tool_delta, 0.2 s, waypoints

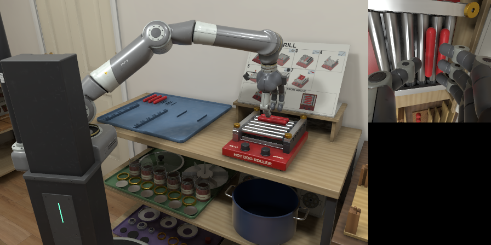R 326 467 1209, 13 97 19, 53 -23 81, 27, tips 0 -26 176, 30 24 178, 0 25 179, -30 25 178. Base. Camera 620, -2 39 92, 100 5 0

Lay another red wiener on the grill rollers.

R515497486500500500501t500500500i500499500m500500500r500500500
